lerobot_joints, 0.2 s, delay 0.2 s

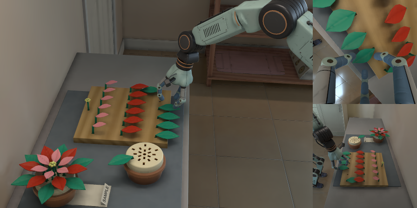R joints 35 46 75 20 42 11, 534 -355 80, 24 0 -97, 49 -86 12, 50, tips 0 -33 147, 29 17 146, -29 16 146. Torso joints 254. Base. Camera 514 913 976, 5 -81 -59, -100 -7 2
{"j1.pos": 35.5, "j2.pos": 46.2, "j3.pos": 75.1, "j4.pos": 19.6, "j5.pos": 41.6, "j6.pos": 11.3, "grip.pos": 35, "thumb_x.pos": 0.0, "thumb_y.pos": -33.1, "thumb_z.pos": 146.6, "index_x.pos": 28.8, "index_y.pos": 16.7, "index_z.pos": 146.5, "middle_x.pos": -28.8, "middle_y.pos": 16.3, "middle_z.pos": 146.5, "t1.pos": 254.2, "forward.pos": 0.0, "left.pos": 0.0, "turn_left.pos": 0.0}

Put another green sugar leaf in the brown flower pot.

{"j1.pos": 35.5, "j2.pos": 47.4, "j3.pos": 73.7, "j4.pos": 19.3, "j5.pos": 42.6, "j6.pos": 10.4, "grip.pos": 35, "thumb_x.pos": 0.0, "thumb_y.pos": -33.0, "thumb_z.pos": 146.7, "index_x.pos": 29.4, "index_y.pos": 16.7, "index_z.pos": 146.5, "middle_x.pos": -28.5, "middle_y.pos": 16.0, "middle_z.pos": 146.4, "t1.pos": 254.2, "forward.pos": 0.1, "left.pos": 0.0, "turn_left.pos": 0.0}
